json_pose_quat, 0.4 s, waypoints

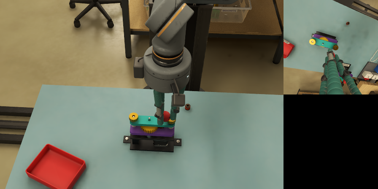R 622 -45 158, 0 0 -100, -86 51 0, 25. Base. Camera 1155 -45 857, -65 -7 -76, -8 100 -2
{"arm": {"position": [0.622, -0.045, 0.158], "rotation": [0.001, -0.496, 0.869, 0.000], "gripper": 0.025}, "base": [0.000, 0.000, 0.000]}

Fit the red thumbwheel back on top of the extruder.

{"arm": {"position": [0.601, -0.085, 0.146], "rotation": [-0.003, -0.496, 0.868, 0.000], "gripper": 0.015}}
